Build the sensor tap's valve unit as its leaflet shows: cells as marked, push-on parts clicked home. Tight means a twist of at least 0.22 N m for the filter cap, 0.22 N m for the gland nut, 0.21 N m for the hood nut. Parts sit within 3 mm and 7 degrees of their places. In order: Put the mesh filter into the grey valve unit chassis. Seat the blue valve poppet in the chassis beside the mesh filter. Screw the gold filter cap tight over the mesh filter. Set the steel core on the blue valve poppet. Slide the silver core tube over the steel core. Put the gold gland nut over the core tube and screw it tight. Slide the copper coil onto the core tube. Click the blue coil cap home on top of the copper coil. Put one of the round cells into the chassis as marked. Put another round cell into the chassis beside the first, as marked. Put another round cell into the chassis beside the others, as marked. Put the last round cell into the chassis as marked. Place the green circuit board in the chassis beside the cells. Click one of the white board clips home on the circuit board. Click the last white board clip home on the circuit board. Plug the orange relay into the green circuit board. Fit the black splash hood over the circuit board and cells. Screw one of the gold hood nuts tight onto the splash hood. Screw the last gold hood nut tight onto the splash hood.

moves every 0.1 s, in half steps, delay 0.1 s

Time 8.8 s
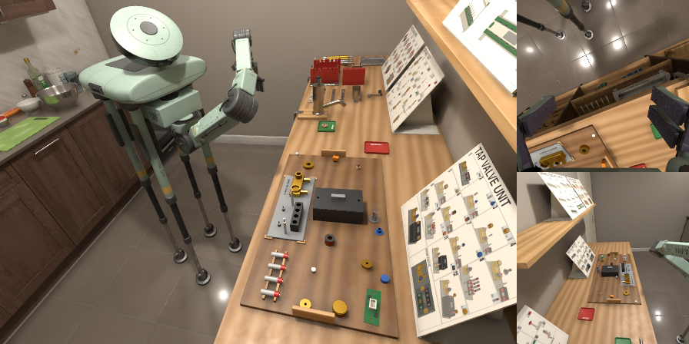C537 R476628557500600500565500576120e472601474

hold
R500494500
R500480500e500482500
R500468500e500466500
R500462500e502458500
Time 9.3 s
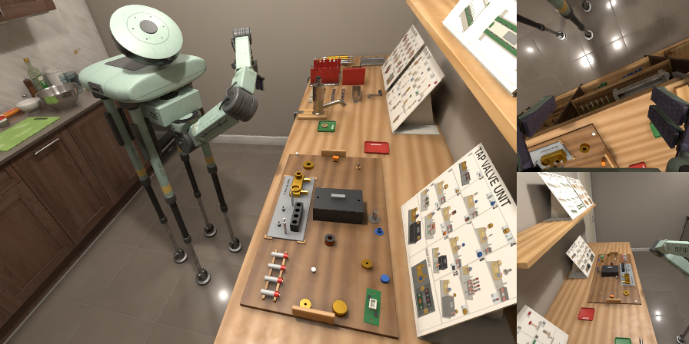C537 R476624557500600500565500576120e472598474

R500472500e502468500
R500486500
R500498500
hold
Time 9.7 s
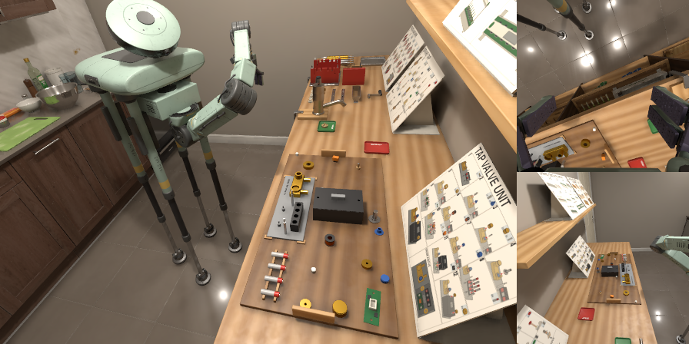C537 R476620557500600500565500576120e472594474

hold
hold
hold
B502497502
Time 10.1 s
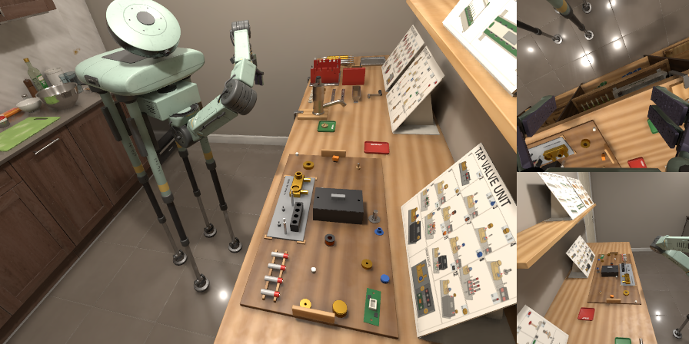C537 R476620557500600500565500576120e472594474

B504493506
B508488510
B511483514
B514478518
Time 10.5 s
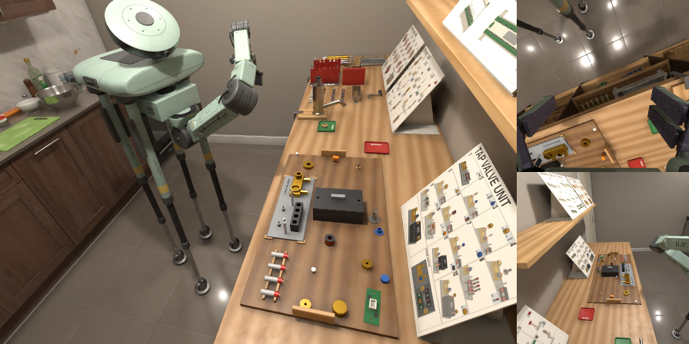C537 R475620555500600500563500578120e473594471

B517473522
B520469525
B522466527
B524463530
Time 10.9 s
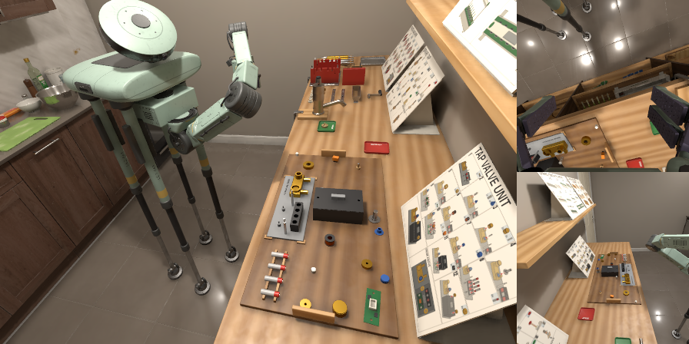C537 R473620548500600500557500582120e477594464

B525461532
B527459534
B528457535
B528457535
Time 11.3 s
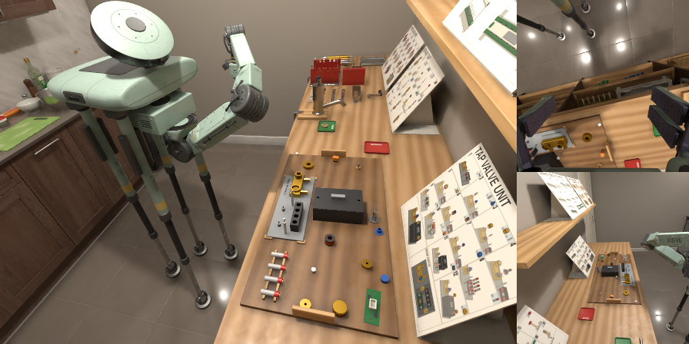C537 R470620538500600500549500587120e483594455

B529456536
B529457536
B527459534
B526460533
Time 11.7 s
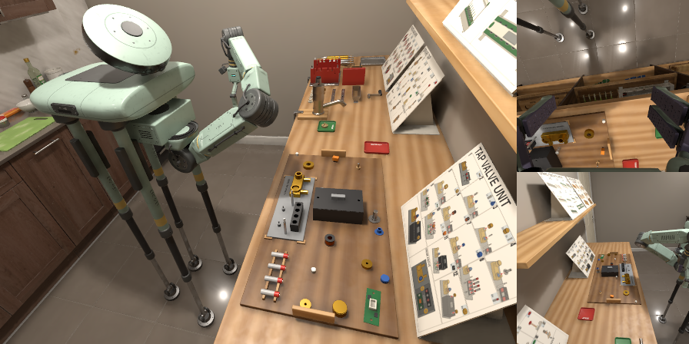C537 R469620527500600500540500592120e490594447

B524463531
B523465528
B521468526
B518472523
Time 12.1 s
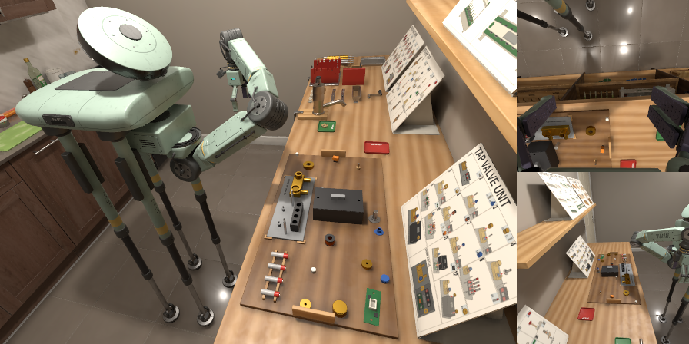C537 R469620518500600500532500595120e497594440

B515477519
B512481516
B509486512
B506491507
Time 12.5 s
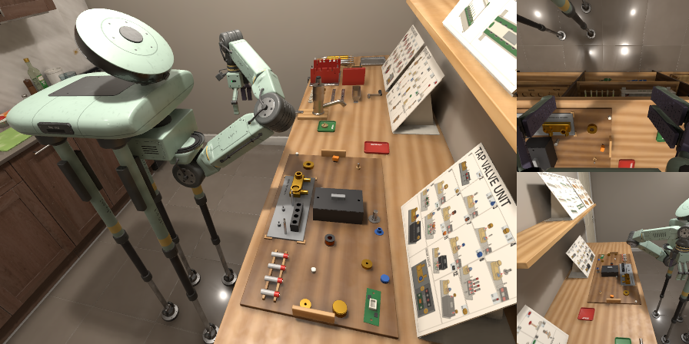C537 R469620513500600500527500596120e501594436

hold
hold
hold
hold
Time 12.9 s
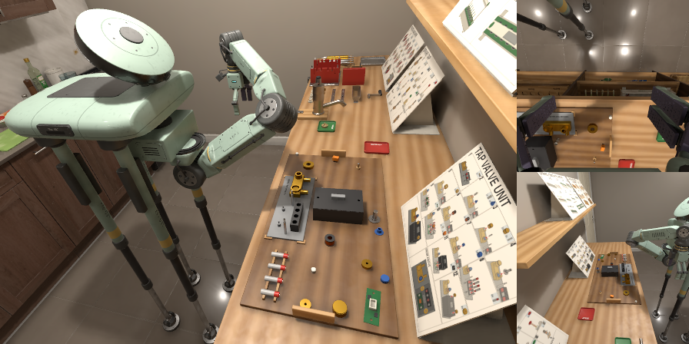C537 R469620513500600500527500596120e501594436

hold
R513502485500506500460
R528506469500516500460
R552522446500528500460
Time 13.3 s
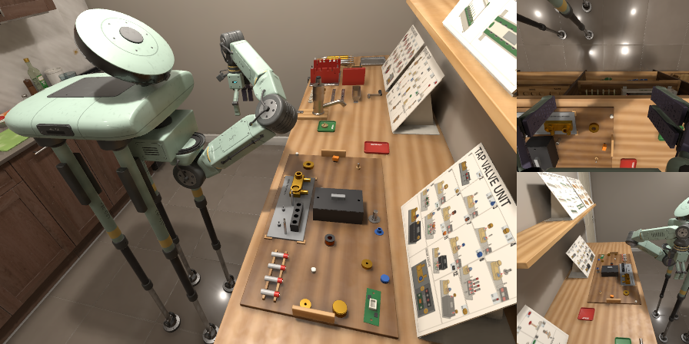C537 R472621510500600500532500595116e501595432

R570538425500538500460
R581550411500544500460
R586554406500546500460
R586554406498548500460e454530385
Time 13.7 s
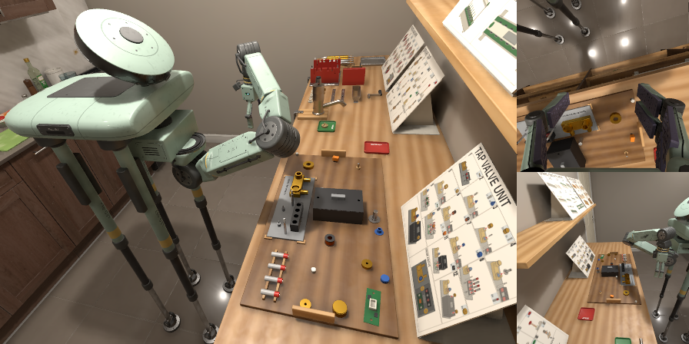C537 R488630493500600501558499581082e499605410

R588554405498548500460e439518388
R586552406500548498460e443522406
R588554405500548498468e435510416
R590556405500548498500e435508428
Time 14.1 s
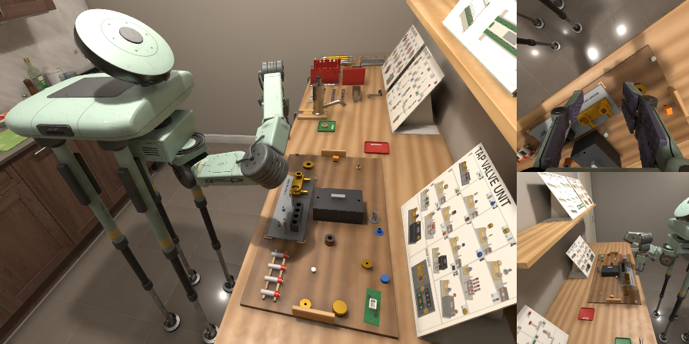C537 R506642473499600501583500556046e487609389

R590554405498548498500e449516444
R586554407500546498500
R587558409500546498500
R578564417500542498500
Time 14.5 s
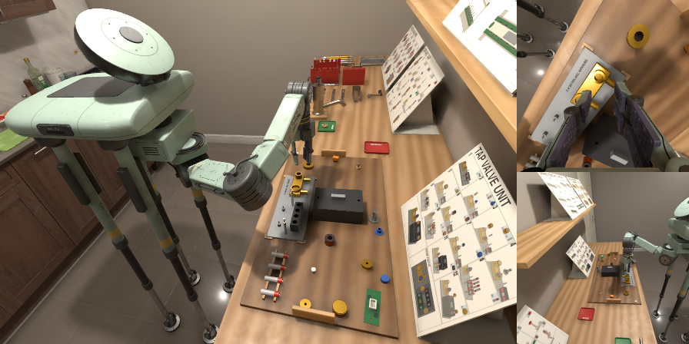C537 R524654453499600501597500525032e478615379

R567568430498536498500
R545560453498524498500
R524546476500512498500
R511526494500504498500
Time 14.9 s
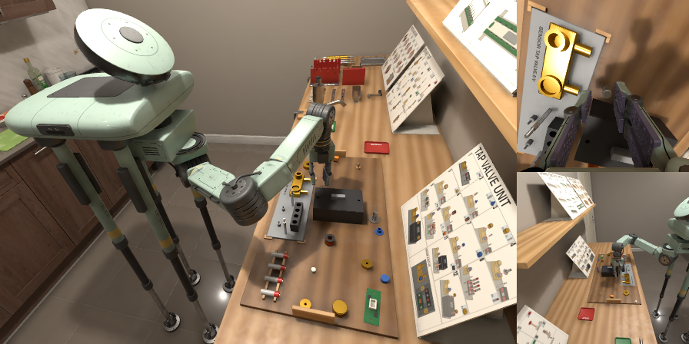C537 R534666442499600501600501506032e476621375

R504508499
hold
hold
hold
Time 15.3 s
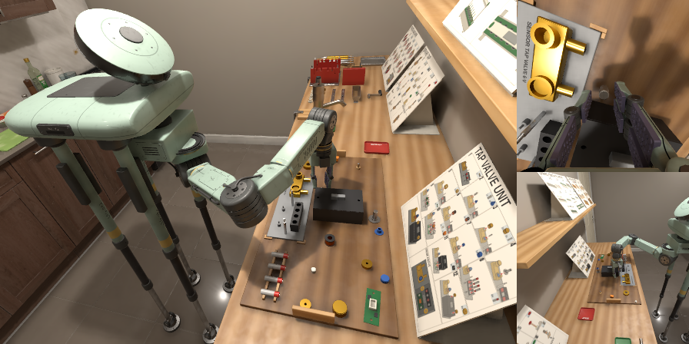C537 R535667442500600500600500506032e476621375

hold
R502508498
R503516495
R503520497
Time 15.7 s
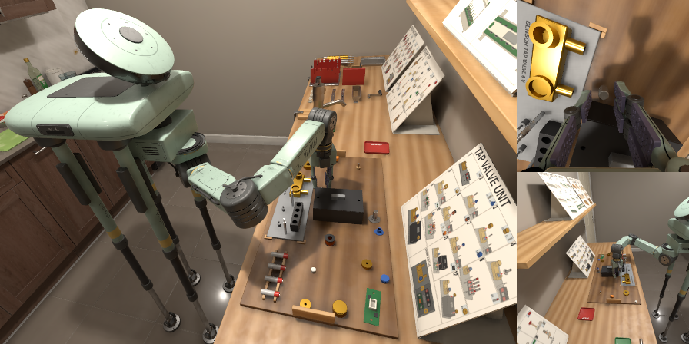C537 R535669442500600500600500506032e476622375

R502516500
R500510500
hold
hold
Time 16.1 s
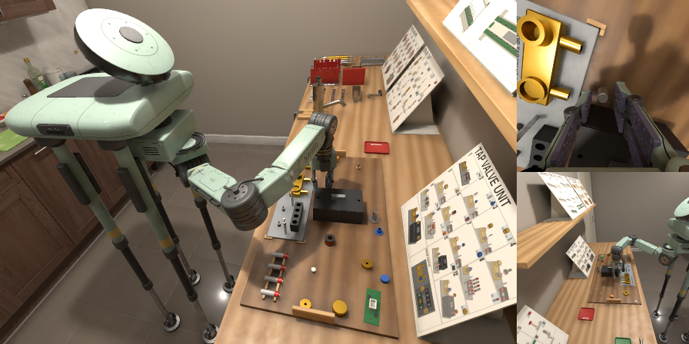C537 R535671441500600500600500506032e476623375

R500500500500500500478
hold
hold
hold
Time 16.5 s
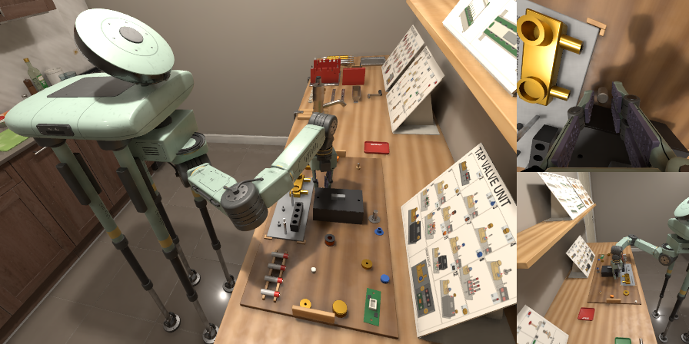C537 R535671441500600500600500506017e476623375

hold
hold
hold
hold
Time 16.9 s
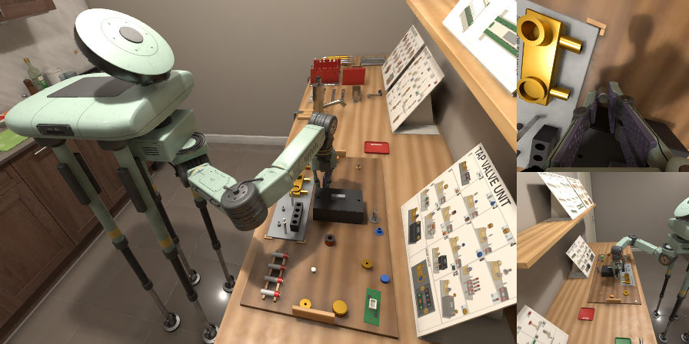C537 R535671441500600500600500506014e476623375

R497482503500502500500
R492462508500506500500
R476440524500512500500
R462430541500520500500
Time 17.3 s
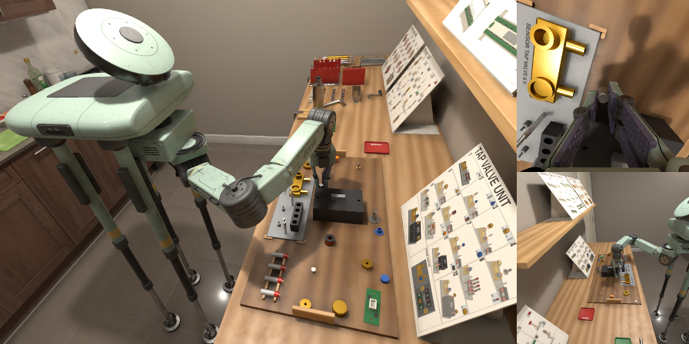C537 R533664444500600500600500501014e475619376

R448426554500526500500
R441438560500528500500
R441472560500530502500
R446510555500528502500
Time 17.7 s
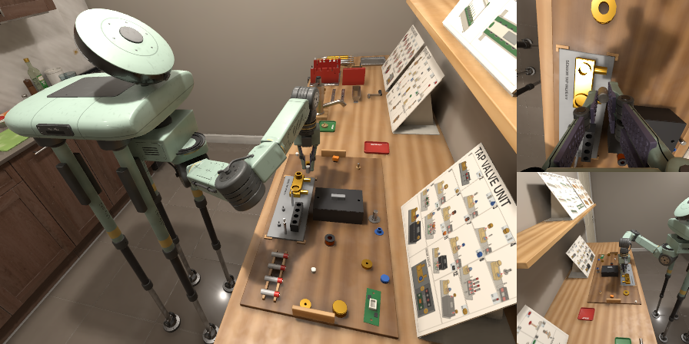C537 R521652456501600500598499481014e475608380

R466532534500518502500
R483534518
R493522508502504502500
hold
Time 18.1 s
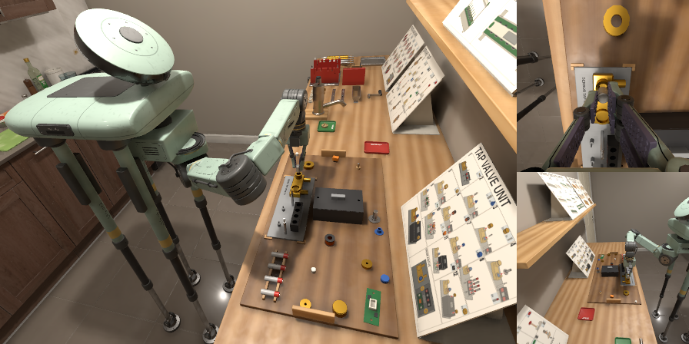C537 R517658461500600500596500473014e476608381

hold
hold
R502502498
R503506497
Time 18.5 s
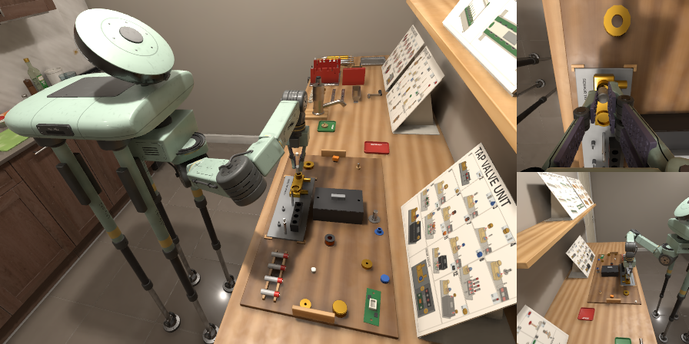C537 R517658461500600500596500472014e476608380

R504508499
R502510500
R500510500
R500510500
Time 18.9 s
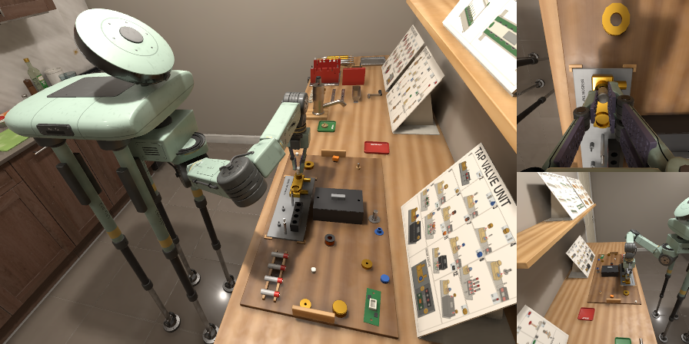C537 R517660460500600500596500472014e476609380

R500510500
R500512500
R500512500
R500510500
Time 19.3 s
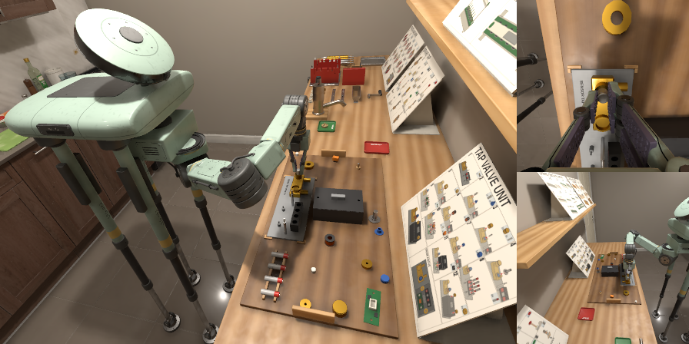C537 R517663460500600500596500472014e477610380

R500510500
R500510500
hold
R500502500
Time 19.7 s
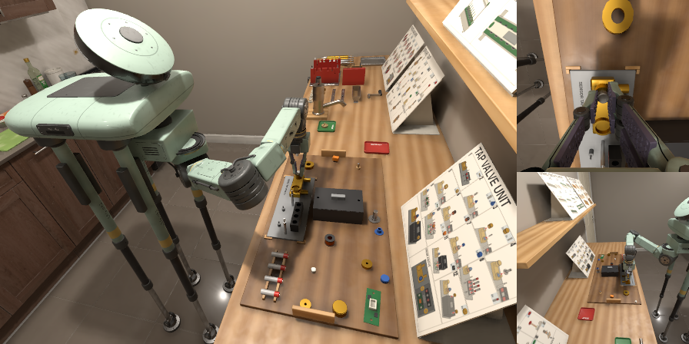C537 R517664460500600500596500472014e477610380

R500500500
hold
hold
hold
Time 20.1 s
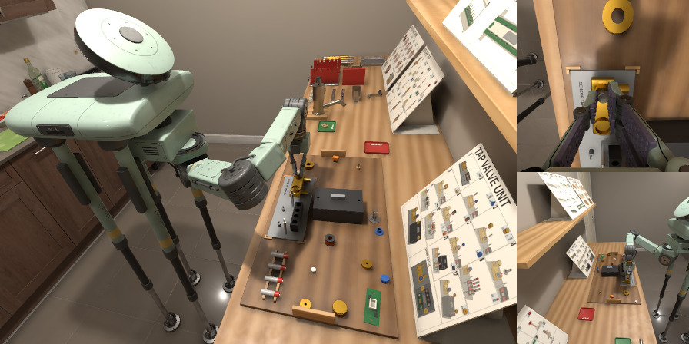C537 R517664460500600500596500472014e477610380

hold
hold
R500500500500500500511
hold
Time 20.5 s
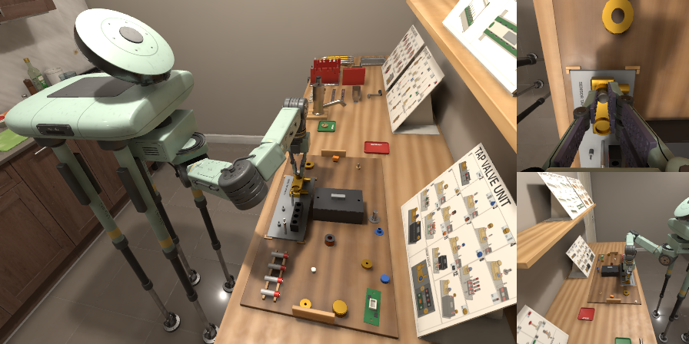C537 R517664460500600500596500472015e477610380

hold
hold
R503488497
R508468490
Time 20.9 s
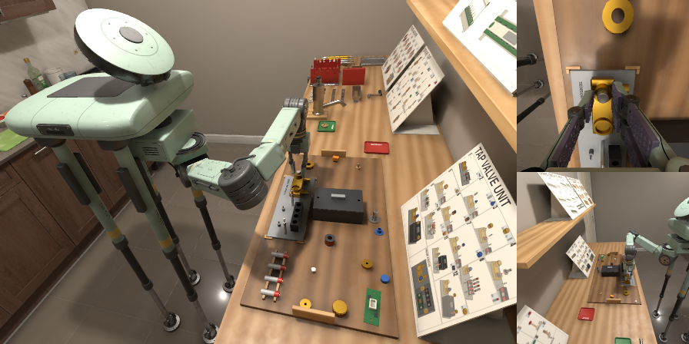C537 R517663460500600500596500473025e477610380

R525456466500500500505
R551458434
R572470407
R583478394
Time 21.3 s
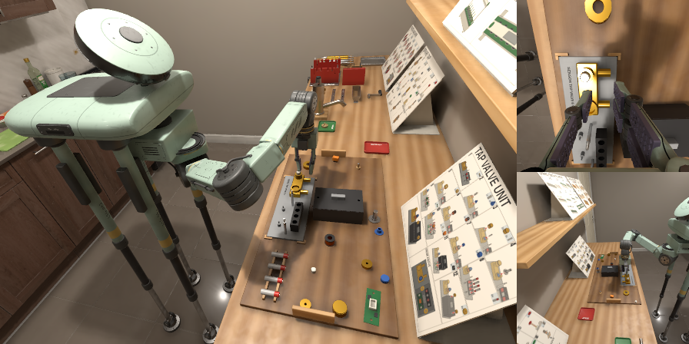C537 R527655448500600500596500473030e473610377

R585482391
R585484391
R586486389
R588486387
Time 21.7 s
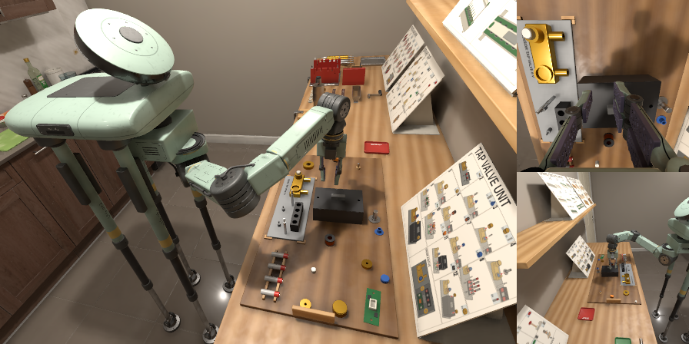C537 R545651425499600501596501472030e472613376

R586486389
R585486391
R580512399
R569554413
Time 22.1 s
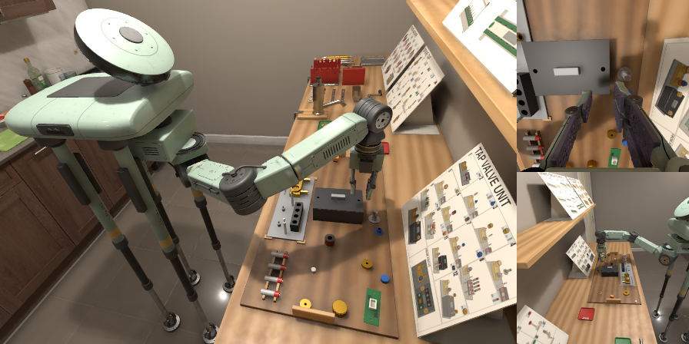C537 R562650402499600501596501472030e479614380

R551582436
R532582460
R518568480
R507556492
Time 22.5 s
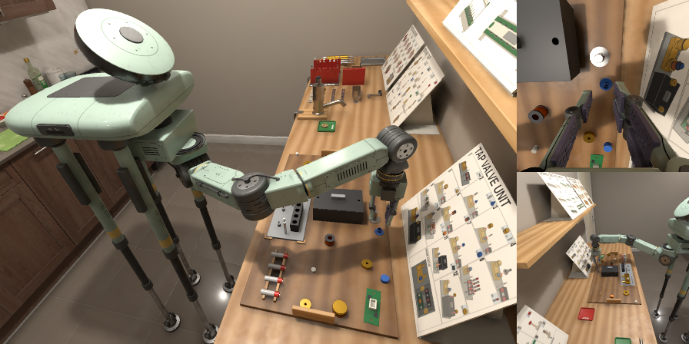C537 R569665393499600501596501472030e482622380

R502540500
R500520500
R500504502500500498500
R500500500
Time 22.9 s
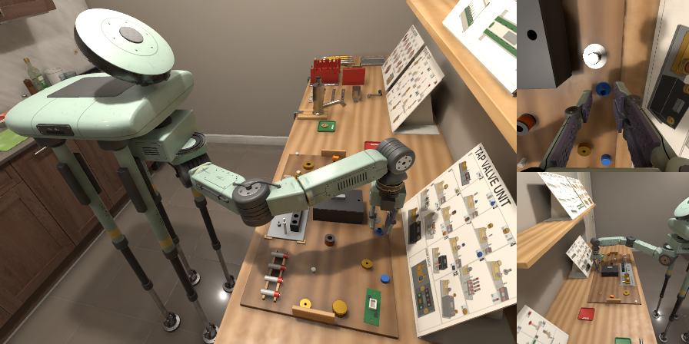C537 R570671392500600500596500473030e482625379

hold
R500506502
R503520503
R503522503500500500478
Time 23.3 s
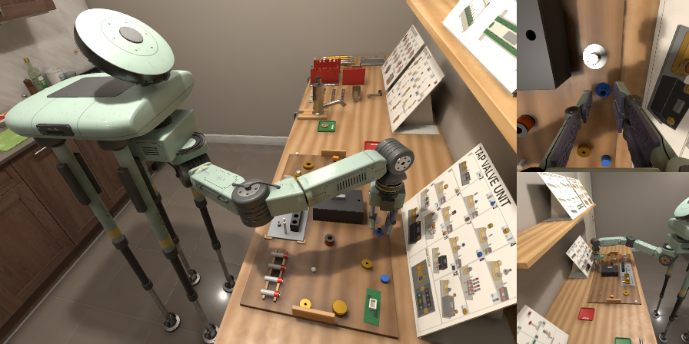C537 R570672393500600500596500472030e482625378

R500512502
hold
R500500500
hold
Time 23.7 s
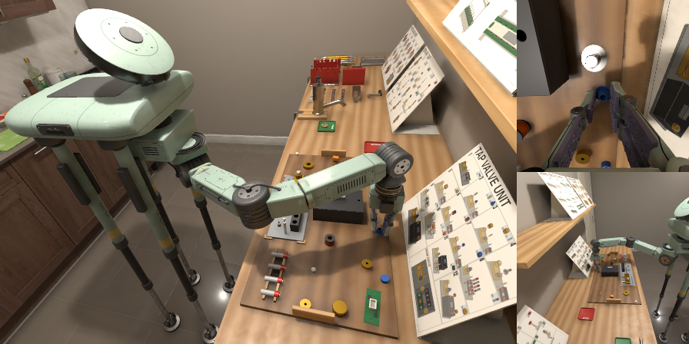C537 R570674393500600500596500472012e482626378

hold
hold
hold
hold
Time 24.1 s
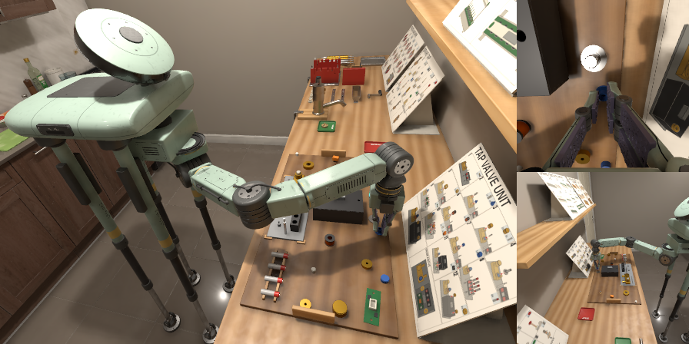C537 R570674393500600500596500472011e482626378

hold
R498476502
R493448508
R476418522
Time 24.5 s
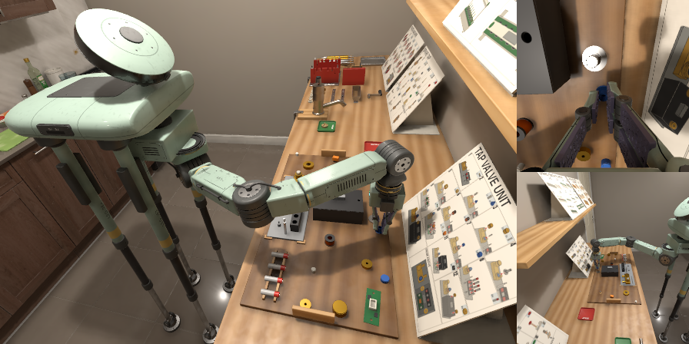C537 R569669394500600500596500473011e482624379

R455402536
R434404555
R423428568
R409464581
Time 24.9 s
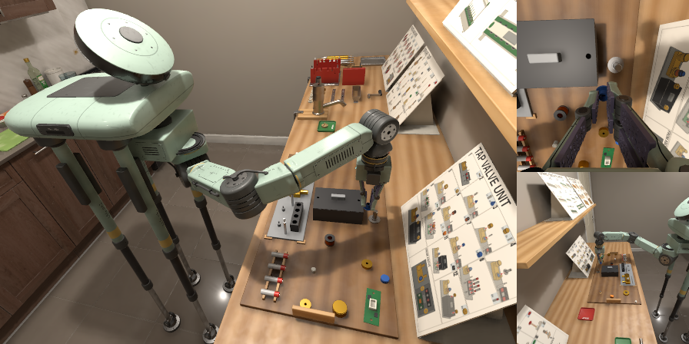C537 R557650404501600500596499473011e474614377

R398496588
R393514591
R391516593
R393516593
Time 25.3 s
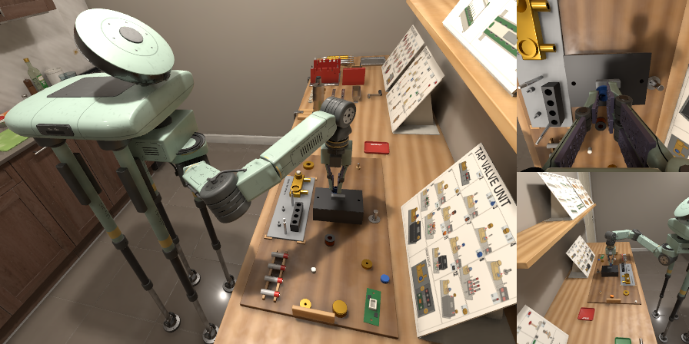C537 R536651423501600499596498473011e464612371

R395520592
R404532584
R416546574
R443550547
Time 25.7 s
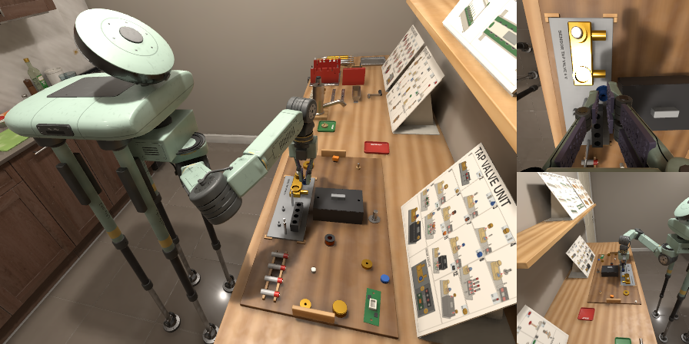C537 R516657440501600499596499473011e461611370

R473544524
R490526510
hold
hold
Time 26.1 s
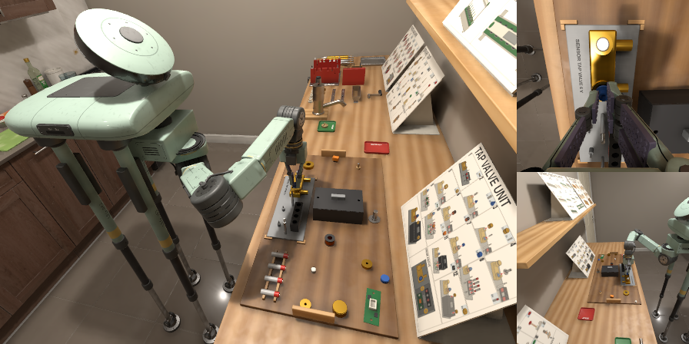C537 R512663444500600500596500473011e461613370

hold
hold
R500504498
R502508498
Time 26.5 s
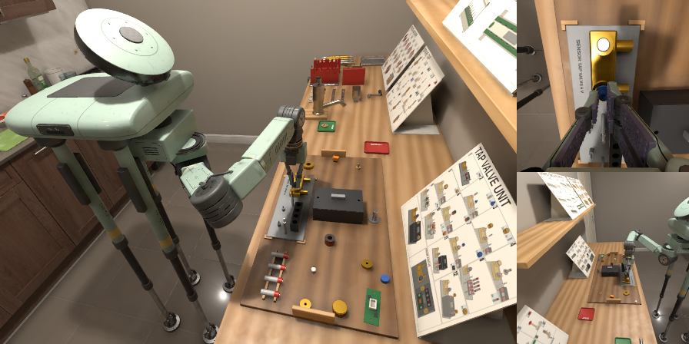C537 R512664444500600500596500472011e461613369

R502510498
R500510500
R500510500
R500510500
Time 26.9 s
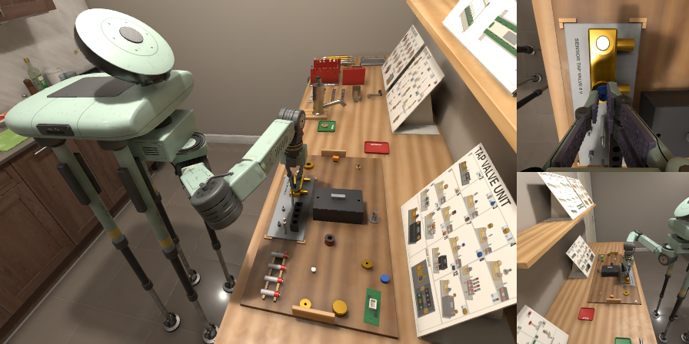C537 R512666443500600500596500473011e461614369

R500510500
R500508500
hold
R500504500
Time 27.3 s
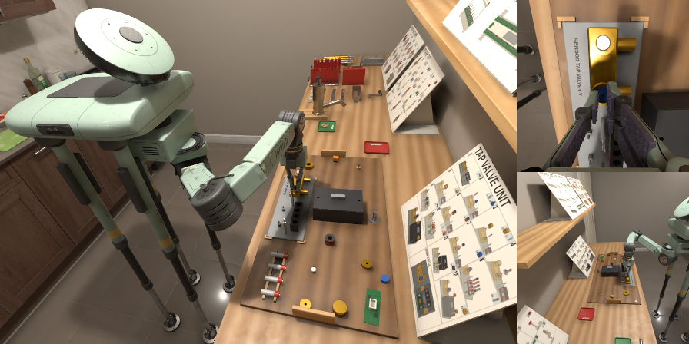C537 R512667443500600500596500472011e461615369

hold
hold
R500500500
hold
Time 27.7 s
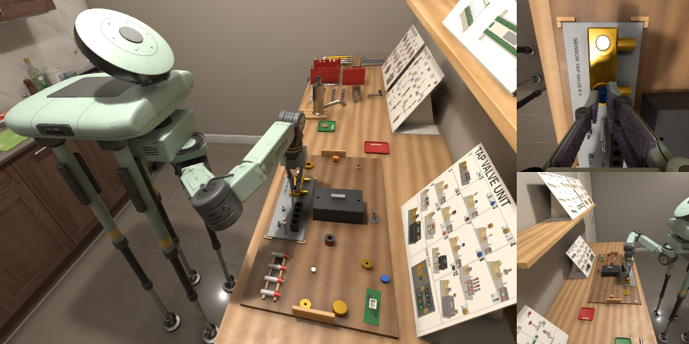C537 R512667443500600500596500472011e461615369

hold
hold
R500500500500500500510
hold
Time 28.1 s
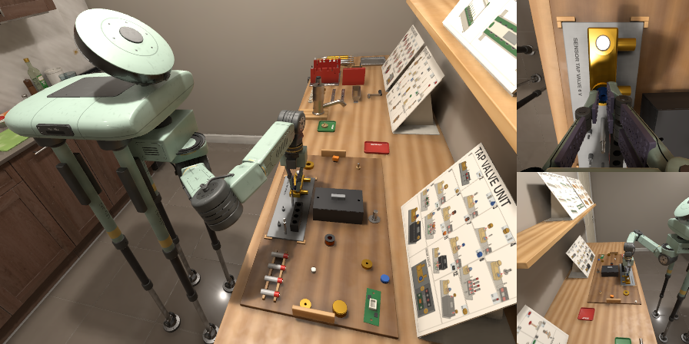C537 R512667443500600500596500473011e461615369

hold
hold
hold
hold
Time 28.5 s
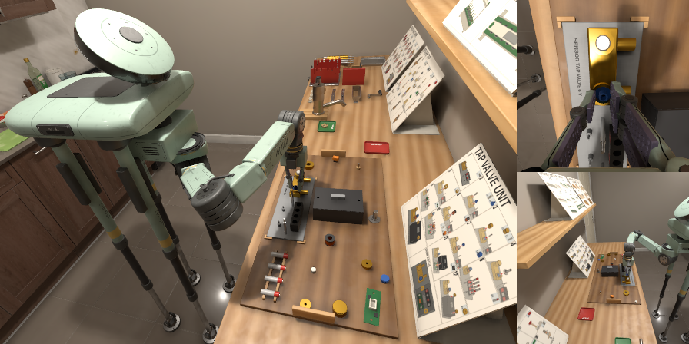C537 R512667443500600500596500472021e461615369

R500492500
R500470500
R501446487500500500531
R507428458
